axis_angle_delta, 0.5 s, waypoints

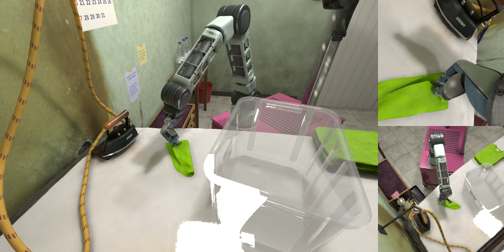R 823 87 832, -22 36 -91, 48 -77 -42, 0, tips 13 27 104, 19 39 105, 2 38 106, -11 38 102, -23 40 92. Camera 1065 638 1327, -41 -72 -57, -86 52 -3

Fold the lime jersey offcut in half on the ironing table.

position: 0.0 -1.0 0.0; rotation: 0.00 0.02 -1.00 7.9; thumb: 0.2 1.7 -0.6; index: -0.2 -0.9 -0.4; middle: 0.1 -0.4 -0.3; ring: 0.0 0.1 0.0; little: 0.0 0.0 0.0
